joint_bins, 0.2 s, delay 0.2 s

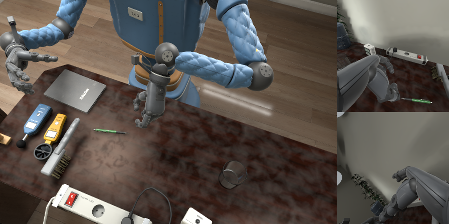R joints 35 23 -3 104 98 -49 30, 579 -149 1056, -5 100 4, 97 4 24, 96, tips 17 -13 122, 29 106 124, 6 107 125, -18 107 121. L joints 74 43 -68 127 -145 91 -55, 550 128 915, 29 -51 -81, -78 -62 11, 16, tips 18 -24 107, 26 -69 109, 6 -44 75, -13 -40 66. Torso joints 267. Camera 881 339 1613, -48 -15 -87, -35 93 3

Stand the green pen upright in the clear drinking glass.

128 128 128 128 128 128 128 255 128 128 128 128 128 128 128 128 128 128 128 128 124 121 117 117 124 124 119 43 128 128 128 128 128 128 128 128 128 128 128 128 128
